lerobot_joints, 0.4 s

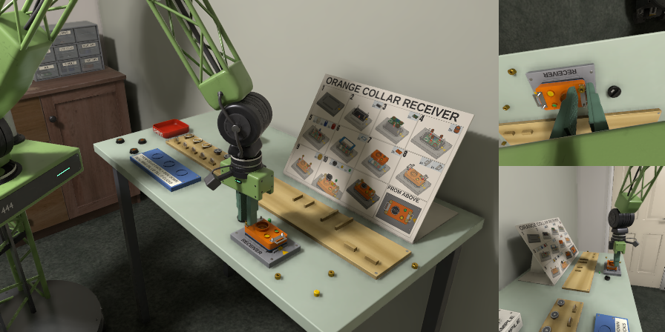R joints -1 38 111 0 30 -65, 799 9 866, 0 0 -100, -91 41 0, 16. Torso joints 589. Camera 1069 -729 1410, -30 84 -46, 94 33 -1
{"j1.pos": -0.7, "j2.pos": 38.5, "j3.pos": 111.1, "j4.pos": 0.3, "j5.pos": 30.3, "j6.pos": -65.2, "grip.pos": 16, "t1.pos": 589.4}

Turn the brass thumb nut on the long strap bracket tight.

{"j1.pos": -0.6, "j2.pos": 38.5, "j3.pos": 111.1, "j4.pos": 0.4, "j5.pos": 30.5, "j6.pos": -103.0, "grip.pos": 16, "t1.pos": 589.4}
